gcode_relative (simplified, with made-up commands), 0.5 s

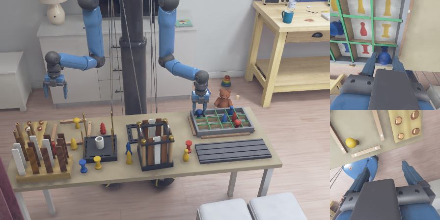R 312 -410 162, 8 -7 -99, 0 -100 7, 94. L 332 393 68, 0 0 -100, 0 -100 0, 48. Base. Camera 1901 137 1226, -81 3 -59, 3 100 1

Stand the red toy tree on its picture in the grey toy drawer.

T2 G91 G1 X15.1 Y-73.4 Z36.4
